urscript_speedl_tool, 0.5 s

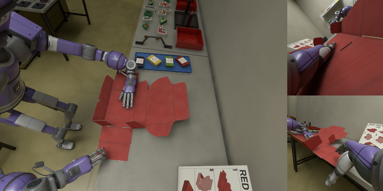R -200 714 131, 17 84 52, 90 -35 28, 96, tips 15 -12 123, 21 105 124, 4 106 125, -12 107 122. L -53 798 485, 2 92 -39, 7 39 92, 29, tips 55 -104 74, 27 -143 97, 4 -153 102, -18 -145 97. Base. Camera 1528, 5 83 55, 100 -6 0

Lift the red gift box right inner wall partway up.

speedl(in_tool([-0.044, -0.094, -0.025, -0.10, -0.24, -0.69]), a=5) # right
rq_move(0) # right
set_thumb([0.000, 0.000, 0.000]) # right
set_index([0.000, 0.000, 0.000]) # right
set_middle([0.000, 0.000, 0.000]) # right
set_ring([0.000, 0.000, 0.000]) # right
speedl(in_tool([0.000, 0.000, 0.000, 0.00, 0.00, 0.00]), a=5) # left
rq_move(217) # left
set_thumb([0.000, 0.000, 0.000]) # left
set_index([0.000, 0.000, 0.000]) # left
set_middle([0.000, -0.001, 0.000]) # left
set_ring([0.000, 0.000, 0.000]) # left
set_base([0.000, 0.000, 0.000])
